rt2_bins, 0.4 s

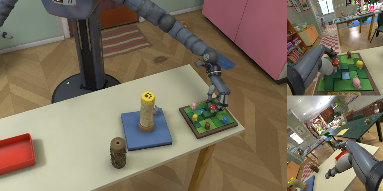R 565 -79 331, 31 90 -30, 95 -30 9, 96, tips 15 -12 123, 21 106 124, 4 106 125, -13 107 122, -28 104 102. L 449 792 69, 49 -11 -87, -61 -75 -25, 25, tips 15 -28 124, 23 -68 125, 6 -68 125, -10 -42 56, -22 -42 51. Base. Camera 1342 635 1022, -68 -12 -73, -21 98 4

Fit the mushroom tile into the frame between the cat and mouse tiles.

0 128 128 128 128 128 128 0 128 128 128 128 128 128 128 128 128 128 128 128 128 128 128 128 128 118 130 128 128 229 128 128 128 128 128 128 128 128 128 128 128 128 128 128 128 128 128 128
